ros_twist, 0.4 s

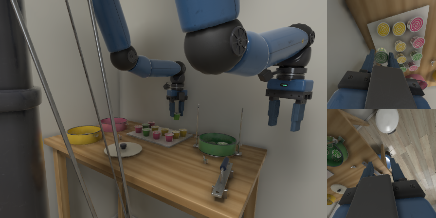R 508 -170 182, 0 0 -100, 0 -100 0, 50. L 507 347 110, 0 0 -100, -100 7 0, 40. Base. Camera -47 -449 317, 51 84 -19, 86 -51 2

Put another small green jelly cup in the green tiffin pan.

right_twist: {linear: {x: 0.000, y: 0.000, z: 0.000}, angular: {x: 0.00, y: 0.00, z: 0.00}}
right_gripper: {position: 0.050}
left_twist: {linear: {x: 0.101, y: -0.222, z: 0.007}, angular: {x: 0.01, y: 0.01, z: -0.13}}
left_gripper: {position: 0.038}
cmd_vel: {linear: {x: 0.000, y: 0.000}, angular: {z: 0.000}}
